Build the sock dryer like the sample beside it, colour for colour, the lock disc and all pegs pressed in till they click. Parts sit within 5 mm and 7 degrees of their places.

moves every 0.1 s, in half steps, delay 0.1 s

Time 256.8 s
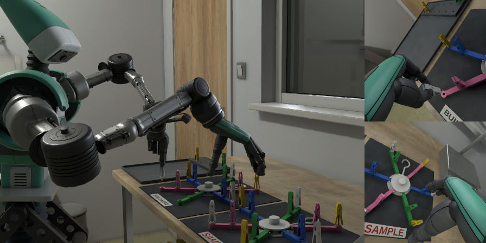C508 R536568506499600500599501517096t515488623i521606624m504606625r487607622l472604602e455543444 L486589617497600502497501400000t516465624i516444625m507455563r490457556l478458551e448506656

L500504500
L500500500
hold
hold
L499500498502502499500
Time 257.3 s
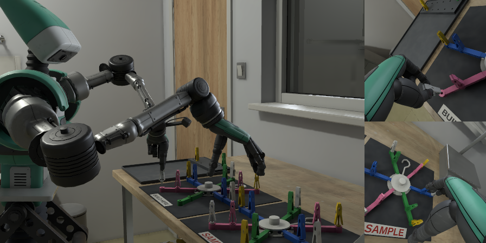C508 R536568506499600500599501517096t515488623i521606624m504606625r487607622l472604602e455543444 L486590617497600501497501400000t516465624i516444625m507455563r490457556l478458551e448506656

L501502497504504500500
L502508499504504500500
L500512500
L498514501
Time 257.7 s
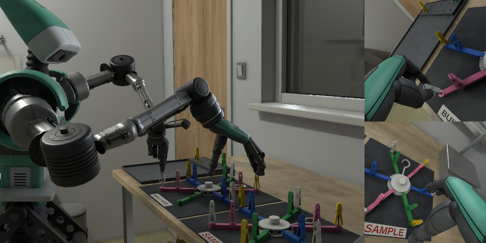C508 R536568506499600500599501517096t515488623i521606624m504606625r487607622l472604602e455543444 L487592617497600504494504400000t516465624i516444625m507455563r490457556l478458551e449507655

L498514501
L500512500
L500510500
hold
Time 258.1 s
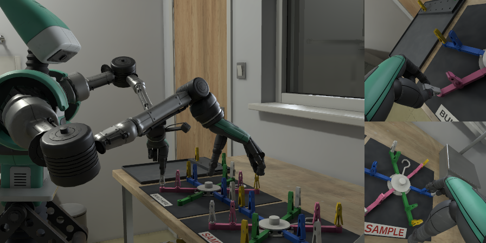C508 R536568506499600500599501517096t515488623i521606624m504606625r487607622l472604602e455543444 L486594617498600504494504400000t516464624i516444625m507455563r490457556l478458551e450508655

L500504500
hold
hold
L500510500
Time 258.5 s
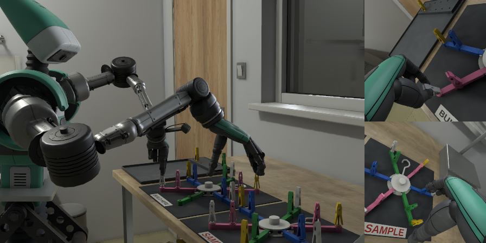C508 R536568506499600500599501517096t515488623i521606624m504606625r487607622l472604602e455543444 L487594617498600504494504400000t516464624i516444625m507455563r490457556l478458551e450508655

L500516500
L498520501
L498524501
L498518501
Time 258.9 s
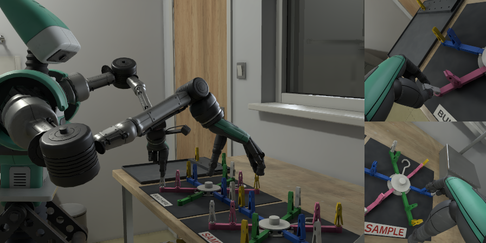C508 R536568506499600500599501517096t515488623i521606624m504606625r487607622l472604602e455543444 L487596617498600504494504400000t515464624i516444625m507455563r490457556l478458551e450510654

L498518501
L498518501
hold
hold
L498514501t501485495i503516494
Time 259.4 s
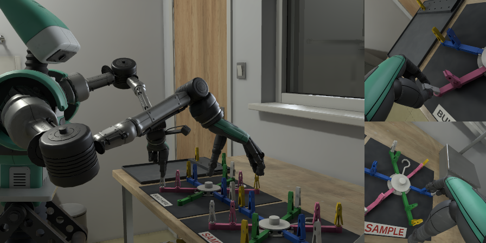C508 R536568506499600500599501517096t515488623i521606624m504606625r487607622l472604602e455543444 L487596617498600504494504400000t515464624i516444625m507455563r490457556l478458551e451510654

L498512501t500501500i500501500
L498508501i500499500
L498502501t500501500i499499500
L500494500t501501500i500498500
L500492500t501502500
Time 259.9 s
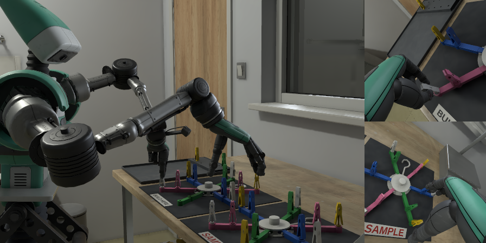C508 R536568506499600500599501517096t515488623i521606624m504606625r487607622l472604602e455543444 L487597617497600504494504400004t515467624i516441626m507455563r490457556l478458551e450510655

L500484500t500508500i499491499m500501504r500500503l500502502
L501474502499502498500i499492499r500501504l500501503e490480503
L507460510496504497500t499504501i499494500m499501508r500503504l501502506
L515450522495508498500i500499500r500502505
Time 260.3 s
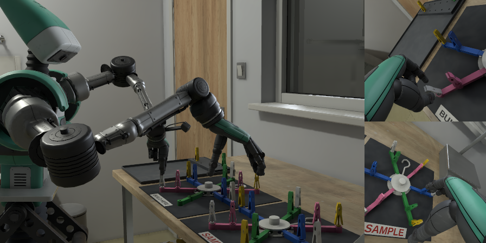C508 R536568506499600500599501517096t515488623i521606624m504606625r487607622l472604602e455544444 L487591618499600503493503400014t515474624i515433625m507457568r490459560l478460555e448506656

L532452542495518498500t500499500r500501505l500500503
L546464562496530497500i500501500m500500502r500499503l500500502
L561482579497538499500m500500502r500500502l500500502
L573494591500544500500m500500502r500500502e449530551
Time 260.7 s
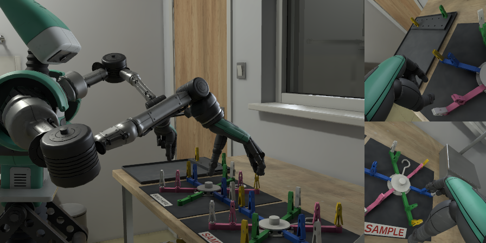C508 R536568506499600500599501517096t515488623i521606624m504606625r487607622l472604602e455544444 L497583630500600499473499404013t515473624i515433625m506457572r490460565l478461559e437505665

L578500596502546499500m500500502e451546550
L577502598501546497500m500499502e457538539
L575502599501546497500e463530529
L575498599501546497500e472522520
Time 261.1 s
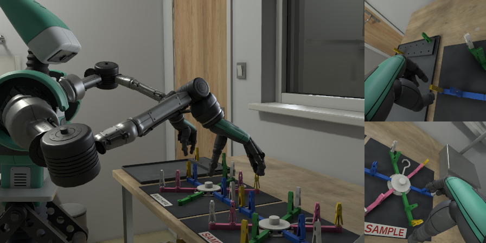C508 R536568506499600500599501517096t515488623i521606624m504606625r487607622l472604602e455543444 L514583651499600500442499419013t515473624i515433626m506457574r490460566l478461559e428513674

L576500597501546497500e486518511
L578500596499546498500e497512504
L579500597499546498500e513512496
L576502597501544497500
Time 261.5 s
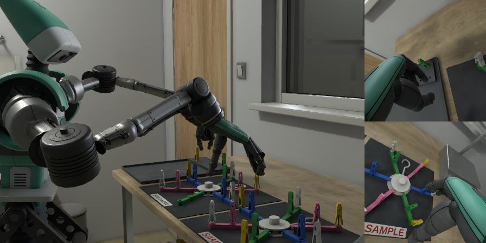C508 R536568506499600500599501517096t515488623i521606624m504606625r487607622l472604602e455543444 L530584672499600499418498443013t515473624i515433626m506456574r490460566l478461559e428516675

L568504585501538497500
L556510569501532497500
L538512546500522496500
L521512525501512497500
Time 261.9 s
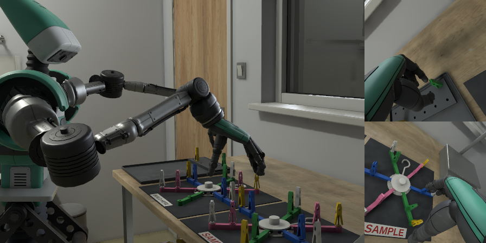C508 R536568506499600500599501517096t515488623i521606624m504606625r487607622l472604602e455543444 L542585688499600500407499464013t515473624i515433626m506456574r490460566l478461559e436521671

L509508509501506497500
hold
hold
hold
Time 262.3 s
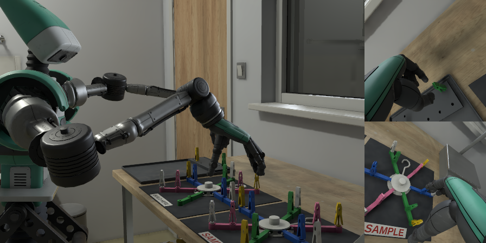C508 R536568506499600500599501517096t515488623i521606624m504606625r487607622l472604602e455543444 L543586689500600500406500467013t515473624i515433626m506456574r490460566l478461559e437523670

L506506499500496500500
L513514498499490503500
L514526497499488503500
L515534499500488500500
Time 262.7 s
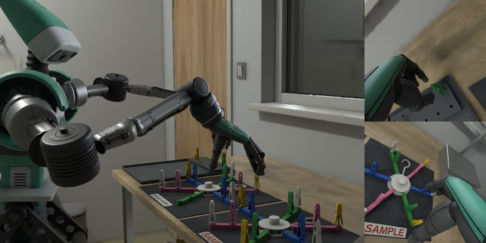C508 R536568506499600500599501517096t515488623i521606624m504606625r487607622l472604602e455543444 L545588689499600500407499462013t515473624i515433626m506456574r490460566l478461559e439523669

L509534500
L502530499
L500520500
L500512500
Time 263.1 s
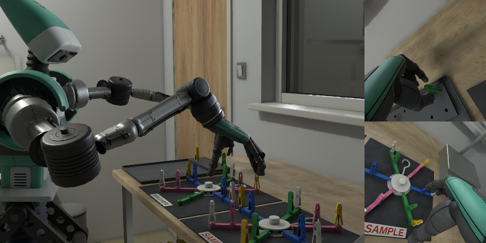C508 R536568506499600500599501517096t515488623i521606624m504606625r487607622l472604602e455543444 L546596689500600500409500459013t515473624i515433626m506456574r490460566l478461559e442527666

hold
hold
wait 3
L498498501
hold
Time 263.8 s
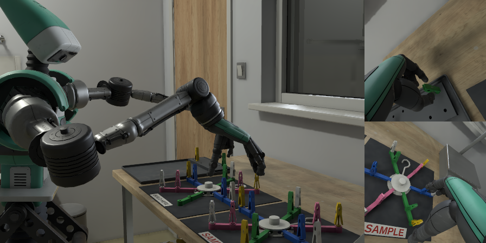C508 R536568506499600500599501517096t515488623i521606624m504606625r487607622l472604602e455543444 L546596689500600500409500459013t515473624i515433626m506456574r490460566l478461559e442527666

L498498501
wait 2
Lt500498500i500503500
Lt500496500i500505500
Lt500496500i500506500
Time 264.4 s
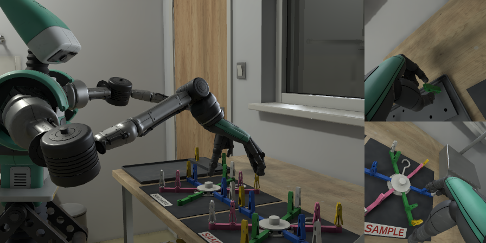C508 R536568506499600500599501517096t515488623i521606624m504606625r487607622l472604602e455543444 L546596689500600500409500459010t515471624i515435626m506456574r490460566l478461559e442527666

Lt500496500i501506500
Lt500497500i501506500
Lt500497500i501506500
Lt500496500i501506500
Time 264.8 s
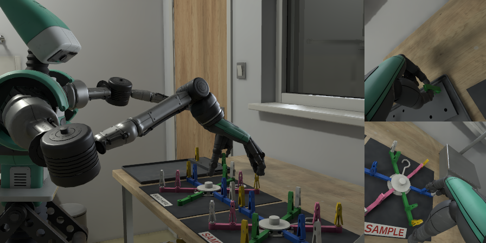C508 R536568506499600500599501517096t515488623i521606624m504606625r487607622l472604602e455543444 L546596689500600500409500459003t515467624i516442626m506456574r490460566l478461559e442527666

Lt500499500i500503499
Lt501494498i501506497m500500498r500500499l501500499
Lt501490496i501510495m500500497r500500497l501500497
Lt501488496i502511496m500500497
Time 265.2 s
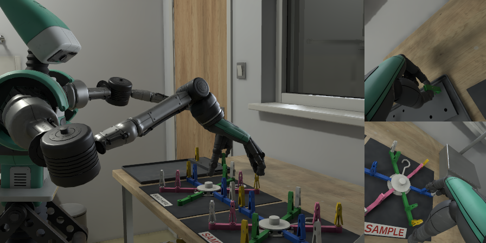C508 R536568506499600500599501517096t515488623i521606624m504606625r487607622l472604602e455543444 L546596689500600500409500459002t515467624i516444625m506456573r490460565l479461558e442527666

Lm500500497r500500497l501500497
Lm500500497r500500497
Lm500500497r500500497l500500498
Lm500500497r500500497l500500498
